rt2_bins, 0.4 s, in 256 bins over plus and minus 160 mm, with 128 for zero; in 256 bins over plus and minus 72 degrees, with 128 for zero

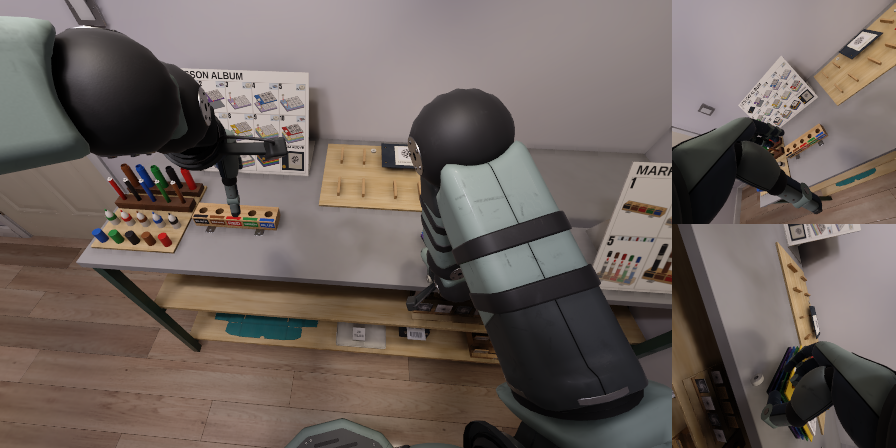R 430 -316 842, 4 -34 -94, 100 -2 5, 19, tips 13 18 91, 14 61 91, 5 37 62, -9 34 55. L 475 61 1153, 0 0 -100, -100 0 0, 81, tips 13 10 103, 18 -89 104, 3 -89 105, -11 -90 102. Base. Camera 129 -17 1458, 62 -13 -77, -21 -98 0

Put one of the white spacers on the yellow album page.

0 129 128 108 128 128 127 194 128 128 128 128 128 128 128 128 128 128 128 128 128 128 128 128 128 128 0 128 128 128 128 128 128 128 128 128 128 128 128 128 128 128
